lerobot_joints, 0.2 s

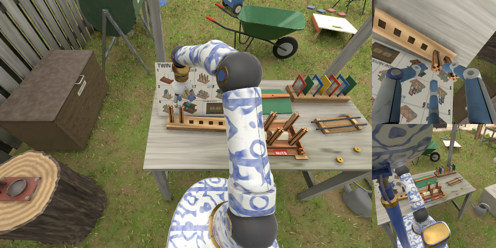R joints -5 44 21 77 -17 62 -57, 587 169 983, 0 -1 -100, 8 100 -1, 40, tips 0 -28 147, 24 14 146, -25 14 147. Torso joints 579. Base. Head 0 54. Camera 13 151 1593, 59 0 -81, 0 -100 0
{"j1.pos": -5.1, "j2.pos": 44.1, "j3.pos": 20.9, "j4.pos": 77.2, "j5.pos": -16.7, "j6.pos": 61.7, "j7.pos": -56.9, "grip.pos": 28, "thumb_x.pos": 0.0, "thumb_y.pos": -27.9, "thumb_z.pos": 146.6, "index_x.pos": 24.0, "index_y.pos": 13.9, "index_z.pos": 146.1, "middle_x.pos": -24.8, "middle_y.pos": 13.5, "middle_z.pos": 147.2, "t1.pos": 578.5, "forward.pos": 0.0, "left.pos": 0.0, "turn_left.pos": 0.0, "pan.pos": 0.0, "tilt.pos": 54.0}

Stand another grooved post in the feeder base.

{"j1.pos": -4.5, "j2.pos": 44.5, "j3.pos": 21.2, "j4.pos": 78.2, "j5.pos": -16.7, "j6.pos": 60.3, "j7.pos": -58.0, "grip.pos": 28, "thumb_x.pos": 0.0, "thumb_y.pos": -27.9, "thumb_z.pos": 146.7, "index_x.pos": 24.6, "index_y.pos": 13.9, "index_z.pos": 146.7, "middle_x.pos": -24.4, "middle_y.pos": 12.9, "middle_z.pos": 147.1, "t1.pos": 578.5, "forward.pos": -0.1, "left.pos": 0.1, "turn_left.pos": 0.0, "pan.pos": 0.1, "tilt.pos": 54.0}
